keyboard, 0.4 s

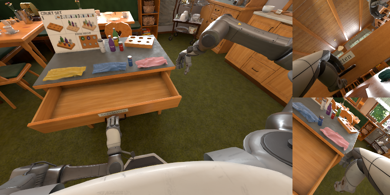R 219 365 503, 3 99 -10, -29 11 95, 55, tips 13 15 134, 25 87 135, 7 87 135, -11 87 132. L -176 556 249, -19 50 84, 11 87 -49, 30, tips 15 -29 134, 25 -75 135, 6 -75 135, -11 -76 131. Base. Camera 1253, 0 79 62, 100 0 0

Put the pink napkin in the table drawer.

L> d2 r17 s14 x2 index 0 1 0 middle 0 1 0 ring 0 3 1
